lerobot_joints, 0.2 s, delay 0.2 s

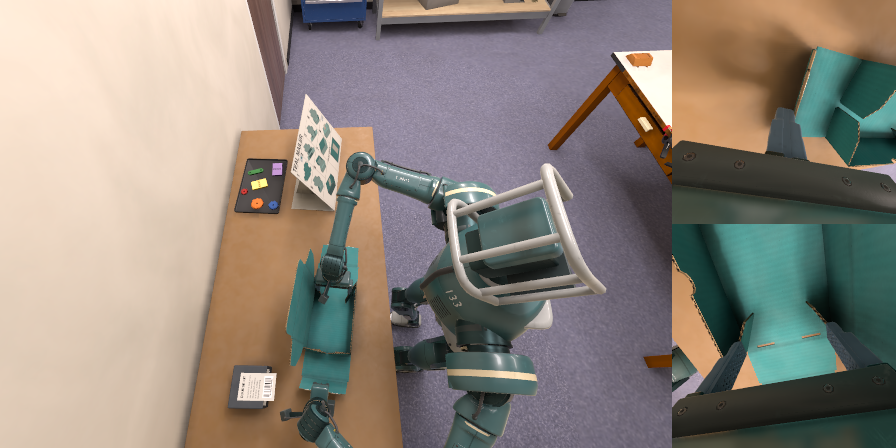R joints 96 21 -115 102 -89 63 -8, 417 -41 85, 1 7 -100, 100 -5 1, 99. L joints 60 65 -73 102 -92 75 31, 431 291 72, -1 -24 -97, -5 -97 24, 0. Torso joints 465. Base. Camera 359 248 1135, 6 -46 -88, -100 -7 -3
{"right_j1.pos": 95.6, "right_j2.pos": 21.0, "right_j3.pos": -114.7, "right_j4.pos": 101.6, "right_j5.pos": -89.0, "right_j6.pos": 62.5, "right_j7.pos": -8.0, "right_grip.pos": 90, "left_j1.pos": 59.5, "left_j2.pos": 64.5, "left_j3.pos": -72.8, "left_j4.pos": 101.5, "left_j5.pos": -92.5, "left_j6.pos": 74.7, "left_j7.pos": 30.9, "left_grip.pos": 0, "t1.pos": 464.8, "forward.pos": 0.0, "left.pos": 0.0, "turn_left.pos": 0.0}

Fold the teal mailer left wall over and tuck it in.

{"right_j1.pos": 94.6, "right_j2.pos": 20.9, "right_j3.pos": -115.3, "right_j4.pos": 100.9, "right_j5.pos": -89.2, "right_j6.pos": 62.0, "right_j7.pos": -8.4, "right_grip.pos": 90, "left_j1.pos": 46.3, "left_j2.pos": 64.2, "left_j3.pos": -66.3, "left_j4.pos": 84.6, "left_j5.pos": -61.2, "left_j6.pos": 65.9, "left_j7.pos": -0.8, "left_grip.pos": 0, "t1.pos": 464.2, "forward.pos": -0.1, "left.pos": 0.1, "turn_left.pos": 0.0}
